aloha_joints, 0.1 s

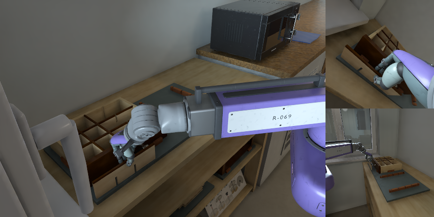R joints -27 87 41 -32 -67 53, 619 193 87, -3 -8 -100, 94 -35 0, 14, tips 15 33 122, 23 63 123, 6 63 123, -9 32 78, -19 33 70. Torso joints 672. Base. Camera 273 700 646, 33 -78 -53, -93 -37 -3
[-0.465, 1.526, 0.041, -0.561, -1.165, 0.924, 0.16, 0.015, 0.033, 0.122, 0.023, 0.063, 0.123, 0.006, 0.063, 0.123, -0.009, 0.032, 0.078, -0.019, 0.033, 0.070, 0.672, 0.000, 0.000, 0.000]

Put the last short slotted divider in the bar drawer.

[-0.465, 1.517, 0.041, -0.563, -1.156, 0.930, 0.16, 0.015, 0.033, 0.122, 0.023, 0.063, 0.123, 0.006, 0.063, 0.123, -0.009, 0.032, 0.078, -0.018, 0.032, 0.071, 0.672, 0.000, 0.000, 0.000]
